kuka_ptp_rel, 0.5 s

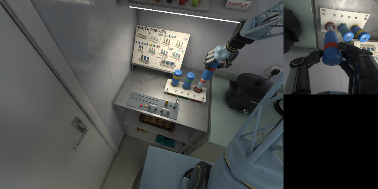R joints 15 22 9 106 4 35 -98, 760 -67 1107, 31 6 -95, 2 100 7, 52, tips 0 -34 175, 30 29 177, 0 41 178, -30 28 176. Torso joints 532. Base. Camera 11 222 1674, 57 15 -81, 25 -97 0

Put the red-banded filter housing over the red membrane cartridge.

PTP_REL {A1 0.04, A2 0.77, A3 0.04, A4 0.44, A5 -0.08, A6 -1.19, A7 -0.07}
GRIP(36.5)
